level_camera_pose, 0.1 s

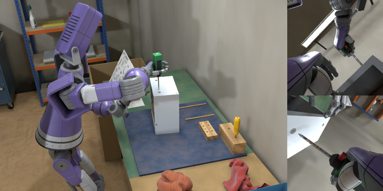R 78 748 1611, 98 4 21, -21 7 97, 0, tips 17 46 119, 21 59 121, 5 48 123, -12 58 121. L -37 889 1669, 93 0 38, 0 100 0, 36, tips 15 -21 124, 21 -73 126, 4 -72 125, -13 -72 122. Base. Camera 1999, -3 49 87, 100 6 0
R520687653598504521479507597000t500500500i500500500m500500500r500500500 L491722667593500538500600500036t500500500i500500500m500500500r500500500 B500500500

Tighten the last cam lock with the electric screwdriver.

R519683657597505526474506596000t505535476i499494498m500488494r500502500 Li500499500
